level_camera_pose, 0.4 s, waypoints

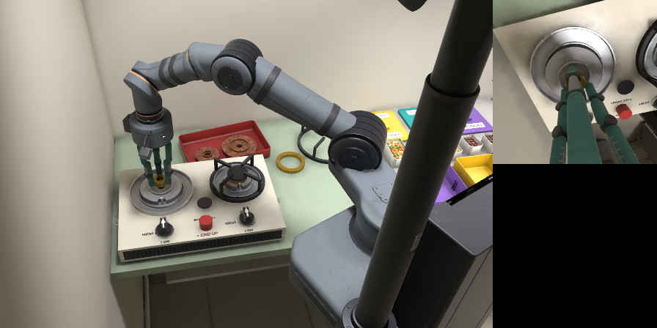R -223 869 908, 0 100 0, 76 0 65, 34. Base. Camera 987, 1 67 74, 100 -1 0
R444717477500600500576500565034 B500500500

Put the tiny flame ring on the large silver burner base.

R444720477500600500576500565000
